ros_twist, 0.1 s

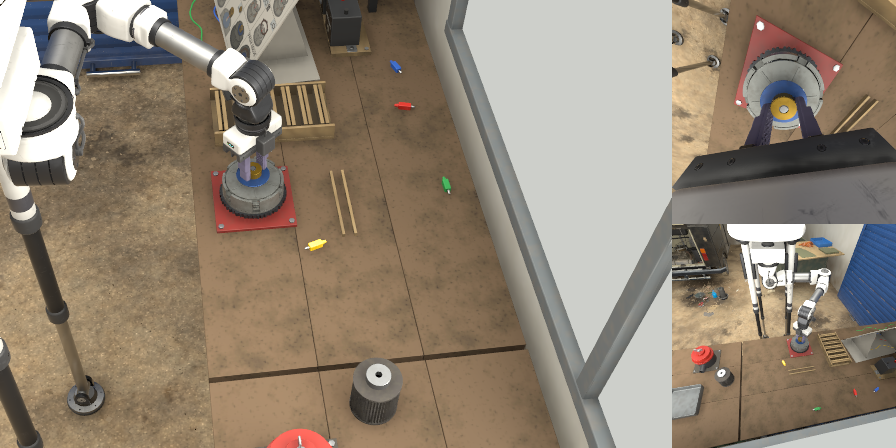R 571 199 897, 1 0 -100, 69 72 1, 33. Base. Camera 627 -1051 2274, 6 63 -78, 100 -2 6

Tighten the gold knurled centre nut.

twist: {linear: {x: 0.000, y: 0.000, z: 0.000}, angular: {x: -0.01, y: 0.00, z: -1.57}}
gripper: {position: 0.021}
cmd_vel: {linear: {x: 0.000, y: 0.000}, angular: {z: 0.00}}
